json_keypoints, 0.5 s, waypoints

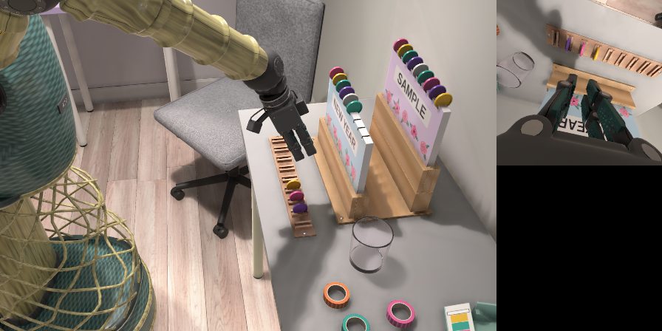R 780 -116 175, 40 7 -91, -17 99 0, 20. Camera 702 -959 874, -4 74 -67, 100 4 -2
{"arm": {"points": [732.0, -124.4, 284.8, 783.7, -135.6, 175.3, 776.9, -96.2, 175.3]}}

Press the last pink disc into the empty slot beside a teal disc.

{"arm": {"points": [719.9, -137.7, 206.3, 770.4, -149.3, 96.3, 763.5, -109.9, 96.2]}}
